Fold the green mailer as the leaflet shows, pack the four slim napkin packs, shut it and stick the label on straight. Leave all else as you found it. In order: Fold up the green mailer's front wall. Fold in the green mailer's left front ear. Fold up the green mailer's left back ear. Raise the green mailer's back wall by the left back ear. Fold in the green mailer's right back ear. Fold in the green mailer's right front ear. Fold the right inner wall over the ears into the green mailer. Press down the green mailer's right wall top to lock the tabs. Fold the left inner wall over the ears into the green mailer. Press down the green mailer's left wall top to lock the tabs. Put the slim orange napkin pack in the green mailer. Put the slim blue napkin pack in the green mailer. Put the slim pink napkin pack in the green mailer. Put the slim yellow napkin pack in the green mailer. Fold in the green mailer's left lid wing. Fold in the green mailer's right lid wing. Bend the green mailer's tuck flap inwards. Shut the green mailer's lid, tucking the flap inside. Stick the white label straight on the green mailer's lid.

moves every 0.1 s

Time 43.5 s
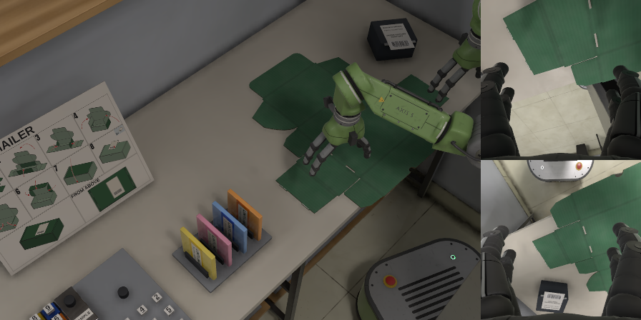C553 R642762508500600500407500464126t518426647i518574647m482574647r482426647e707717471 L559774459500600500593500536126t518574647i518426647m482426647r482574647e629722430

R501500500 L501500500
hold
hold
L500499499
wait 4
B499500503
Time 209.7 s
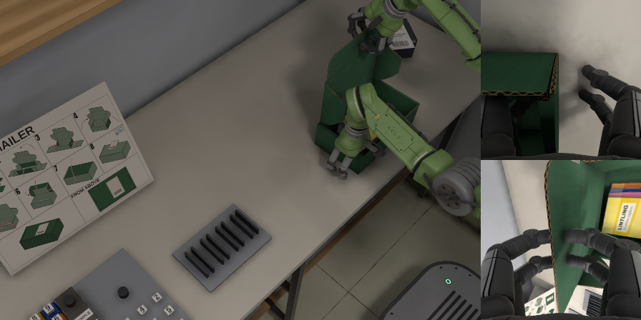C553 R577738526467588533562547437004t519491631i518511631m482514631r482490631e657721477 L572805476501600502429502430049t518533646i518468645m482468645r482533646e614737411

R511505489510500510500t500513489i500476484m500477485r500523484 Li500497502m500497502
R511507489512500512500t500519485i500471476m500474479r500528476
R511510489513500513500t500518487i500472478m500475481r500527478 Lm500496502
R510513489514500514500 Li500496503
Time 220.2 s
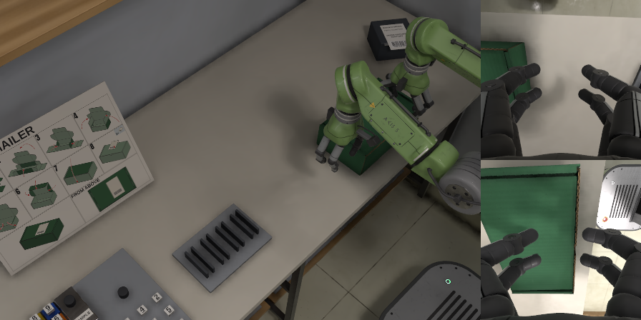C553 R607775505498600503568503427049t518467633i518532632m482532632r482466633e675732469 L559771458500600500429500430051t518533646i518466647m482465647r482533646e613724405

R516487547505507503500
R516493549507508503500t500501497
R515495549508510503500t500506498i500494498m500494498r500506498
R515496549509512504500t500513496i500483493m500483493r500517493
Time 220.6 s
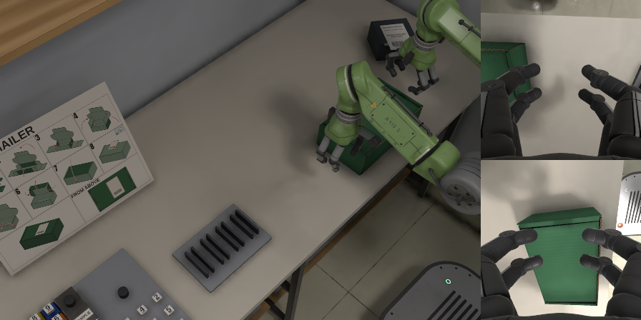C553 R613771526495599512559513420048t518467633i518531630m482531630r482469631e676732475 L559771458500600500429500430051t518533646i518466647m482465647r482533646e613724405

R516498548511513505500t500501498i500501500m500501500r500499500
R516500548513515506500
R516501548514516507500r500490503
R515502548515517507500
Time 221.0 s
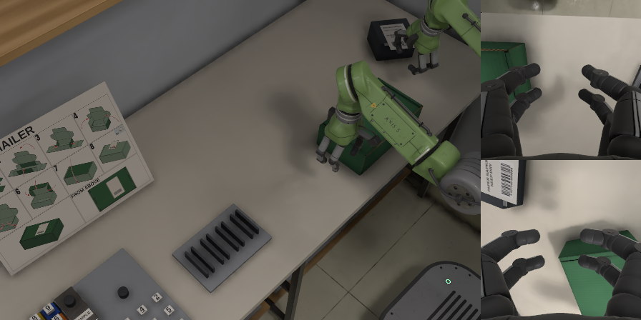C553 R619771547491595529540530413046t518469631i518530630m482530630r482470630e678736478 L559771458500600500429500430051t518533646i518466647m482465647r482533646e613724405

R515504547515518507500
R513504543514518507500
R511504535513515506500
R507502520509509504500
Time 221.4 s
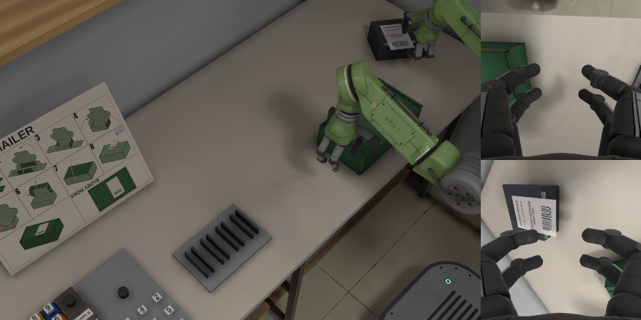C553 R625773566493588548515548414048t518468631i518532630m482532630r482468630e679739480 L559771459500600500429500430051t518533646i518466647m482465647r482533646e613724405

R502500506
R500499500
hold
R500502500t500502499i500498500m500498500r500503500
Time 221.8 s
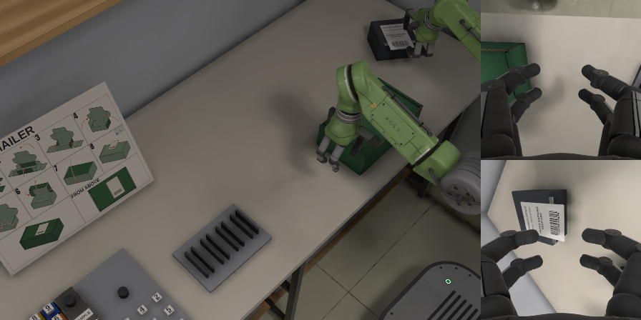C553 R625773568493586551512552415048t518468631i518532630m482532630r482468630e680740480 L559771458500600500429500430051t518533646i518466647m482465647r482533646e613724405

R499514508t500504499i500495500m500495500r500505500
R498527518t500504500
R498534523t500506500i500495500m500495500r500505500
R498533522i500495500m500495500r500505500
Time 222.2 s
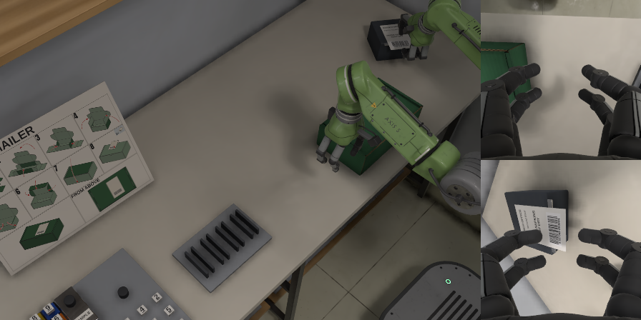C553 R624783574493586551512551415038t518473630i518527630m482527630r482473630e678740484 L559771458500600500429500430051t518533646i518466647m482465647r482533646e613724405

R499527515i500495500m500495500r500505500
R500519509t500502500i500495500m500495500r500505500
R500511507t500502500i500495500m500495500r500505500
R500505506t500503500i500496500m500496500r500505500
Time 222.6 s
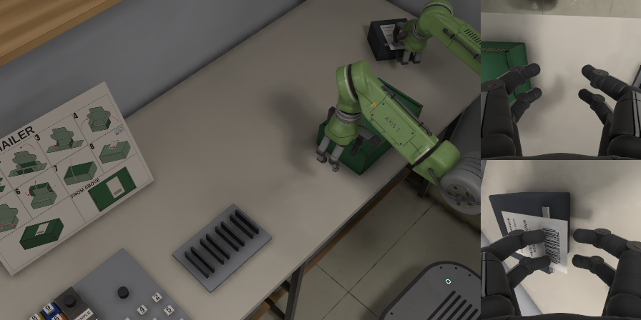C553 R624792580493586551512551415028t518477630i518521630m482521630r482479630e677740487 L559771458500600500429500430051t518533646i518466647m482465647r482533646e613724405

R499500505t500503500i500496500m500496500r500505500
R500500503t500504500i500496500m500496500r500505500
R500498502t500504500i500496500m500496500r500504500
R500497501t500504500i500496500m500495500r500504500
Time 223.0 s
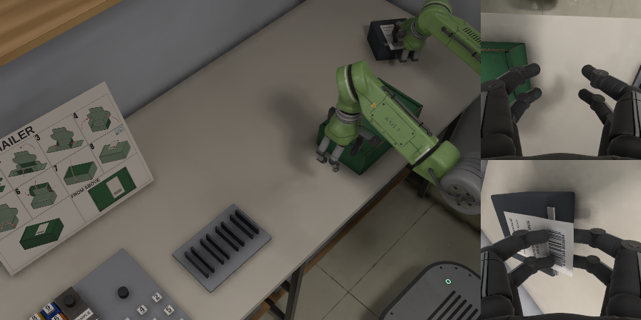C553 R624792581492586551512552415019t518481630i518516630m482517630r482484630e676740488 L559771458500600500429500430051t518533646i518466647m482465647r482533646e613724405

R500496500t500504500i500495500m500501500r500499500
R501494500t500504500m500502500
R500493502t500504500i500495500
R500492503t500504500i500495500
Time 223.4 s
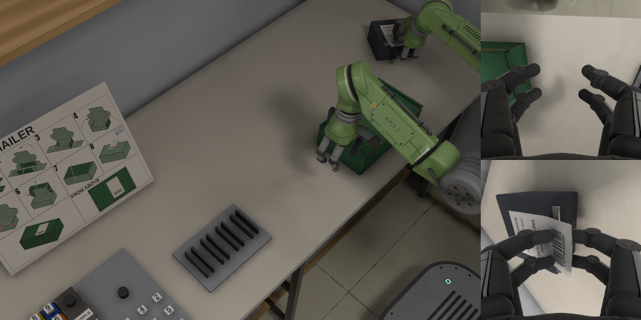C553 R623790582492586551512552415009t518486630i518511630m482517630r482484630e676739489 L559771458500600500429500430051t518533646i518466647m482465647r482533646e613724405

R500494503t500504500i500495500
R501496502t500504500i500495500
Rt500503500i500496500
Rt500503500
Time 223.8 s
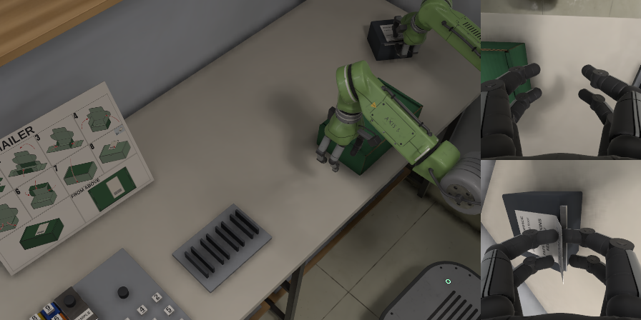C553 R623788583493586551512552415000t518491631i518506630m482517630r482483630e675738490 L559771458500600500429500430051t518533646i518466647m482465647r482533646e613724405

Rt500499500i500499500m500499500
Rt500502497i500494496m500493497r500506497
Rt500506495i500489492m500488494r500512494
Rt500509494i500486490m500486492r500514493
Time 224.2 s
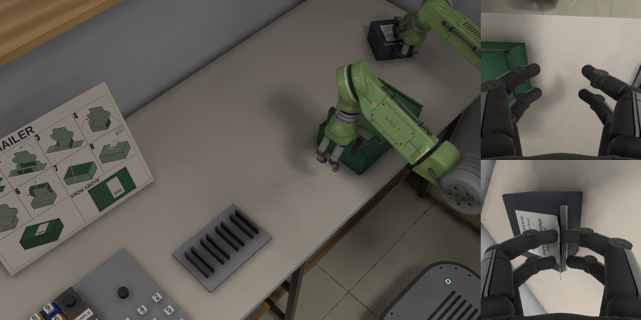C553 R623788583493586551512552415000t518491630i518504630m482511628r482489627e675738490 L559771458500600500429500430051t518533646i518466647m482465647r482533646e613724405

Rm500491495
Rt500510495i500485491m500494498
R501495499m500496500r500508496
R500488500
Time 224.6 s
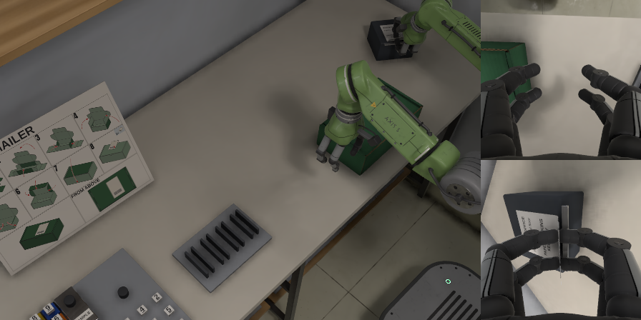C553 R623788584493586551512552415000t518492630i518504630m482505625r482492627e675738490 L559771459500600500429500430051t518533646i518466647m482465647r482533646e613724405

R500481503m500496498
R500477506
R499474508
R499472508
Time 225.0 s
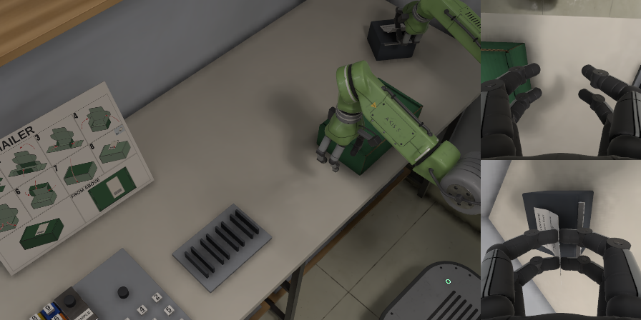C553 R623779586492586551512552415000t518492630i518504630m482505626r482492627e674735493 L559771458500600500429500430051t518533646i518466647m482465647r482533646e613724405

R499469506
R500466503
R501465498
R502467493
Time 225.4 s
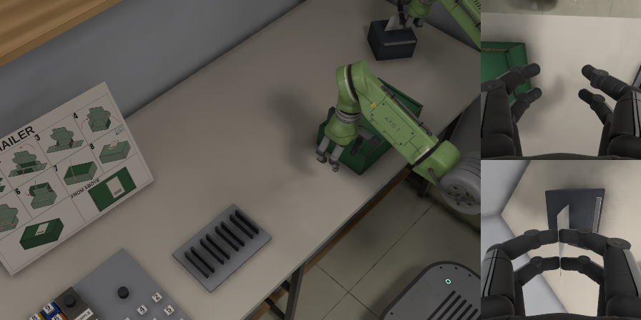C553 R623766588492586551512552415000t518492630i518504630m482505626r482492627e672731495 L559771459500600500429500430051t518533646i518466647m482465647r482533646e613724405

R501475492e497496500
Re497499501
R500497499
hold
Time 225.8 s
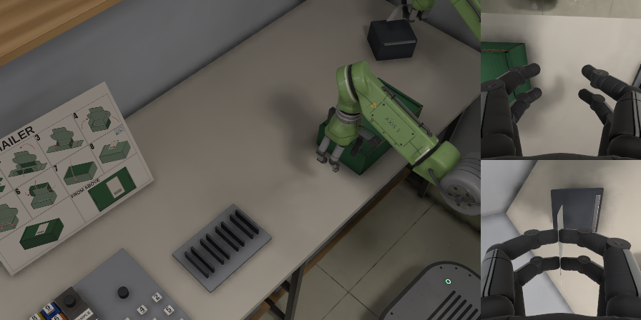C553 R623759586492586551512552415000t518492630i518504630m482505626r482492627e672730495 L559771458500600500429500430051t518533646i518466647m482465647r482533646e613725405

hold
hold
hold
R502498498
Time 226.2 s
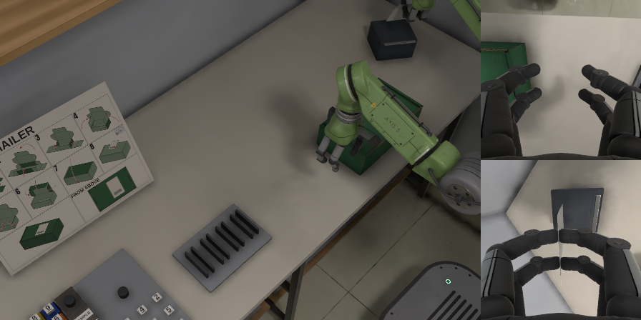C553 R623759586493586551512552415000t518492630i518504630m482505626r482492627e672730495 L559771458500600500429500430051t518533646i518466647m482465647r482533646e613725405

hold
hold
hold
R495499483501498500500i500486491m500495496r500508495 L503496509501508500500t500495500i500505500m500505500r500496500
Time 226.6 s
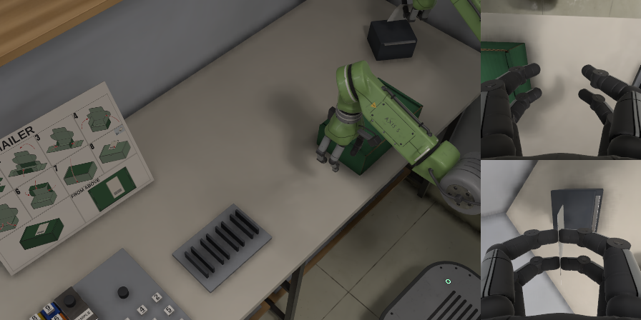C553 R623759586493586551512552415000t518492630i518504630m482505626r482492627e672730495 L559771458500600500429500430051t518533646i518466647m482465647r482533646e613725405

R488498466502495501500 L505492519502517500500
R483498454502493501500 L506489527503523500500t500495500i500505500m500506500r500496500
R481497449503493501500 L507488530503525500500t500495500i500505500m500506500r500496500
R480498446503491502500 L508487532503526500500i500505500r500496500
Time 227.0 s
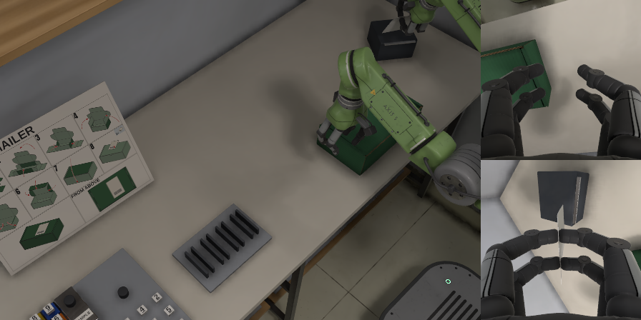C553 R616758569487584553518555418000t518492630i518504630m482506625r482492627e674735484 L562768469501600503411502454040t518527646i518472647m482472647r482529646e610723410

R481500446503490502500 L508487532504527500500i500505499m500505499r500496500
R482502445503488502500 L508489533504527500500t500488496i500518494m500519494r500482495
R484504445504487503500 L507492533504527500500t500499500i500503500m500503499r500498500
R486506447505485503500 L508494533504527500500t500503501i500496501m500496501
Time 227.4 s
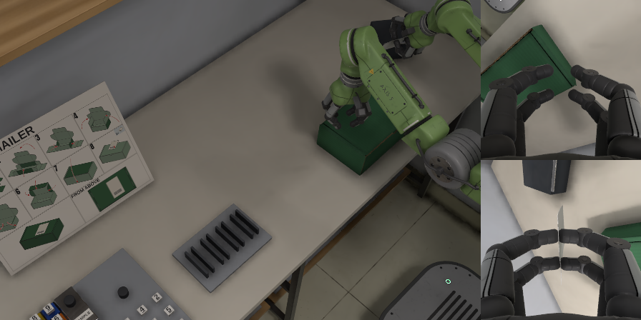C553 R608759546476580555529560426000t518492630i518504630m482506625r482493627e681740471 L565763483503600507400504492019t518519645i518484644m482484644r482518644e607721419

R488508449506483503500 L508496532504527500500i500491503
R489510451506481504500 L508499532504527500500r500504501
R489512453506482504500 L507502532504526500500
R484512456505485503500 L507503533505526500500
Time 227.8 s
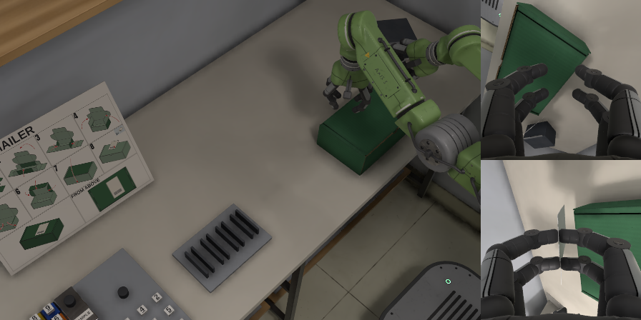C553 R603763526458573554543568441000t518492630i518504630m482506625r482493627e693746460 L568763497507599509405504531034t518525647i518475647m482476646r482525646e603721429

R479513459503489502500 L507504532505526500500
R477512466501493502500 L507505530504525500500
R481511475 L506505527503522501500
R490510486500499500500 L505503521503518501500
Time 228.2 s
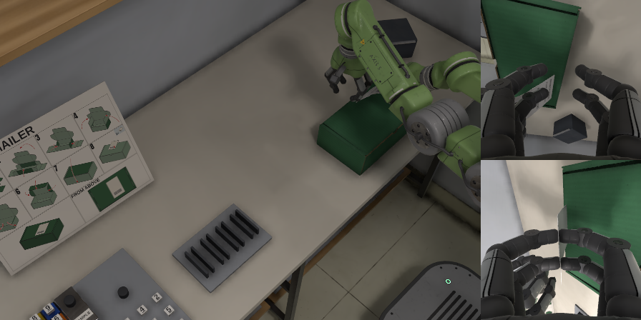C553 R594768512451571551548571448000t518492630i518504630m482506625r482493627e695747458 L570765510511599511422502563034t518525647i518475647m482475646r482525646e601719438

R499512493 L505502515503513500500
R506514494 L508503511503506501500
R509515491 L512506509
R510515490 L516508509502500502500
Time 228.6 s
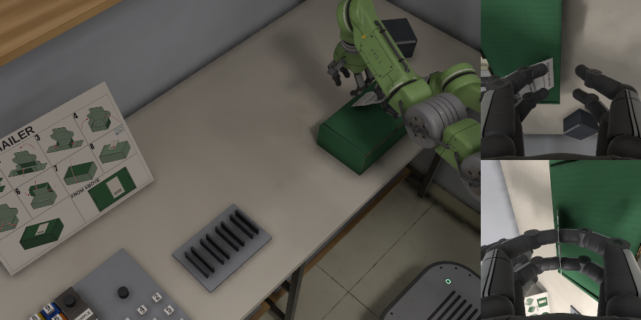C553 R594774509451571551548570448000t518492630i518504630m482506625r482493627e697748457 L573767516512599512430499572034t518525647i518475647m482475646r482525646e601720441

R509515491 L516509509503499502500
R506514493 L514510509502499502500
R505513496 L512511508
R503511497 L509511506501500501500
